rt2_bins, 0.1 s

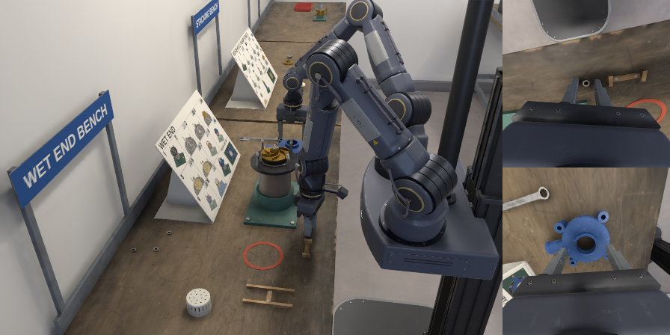R 423 -407 80, 0 0 -100, -99 10 0, 76. L 320 44 16, 0 0 -100, 27 96 0, 30. Base. Camera 269 1134 888, 17 -84 -52, -98 -18 -3

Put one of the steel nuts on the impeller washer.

0 128 128 128 128 128 128 79 128 128 128 128 128 128 186 128 128 128
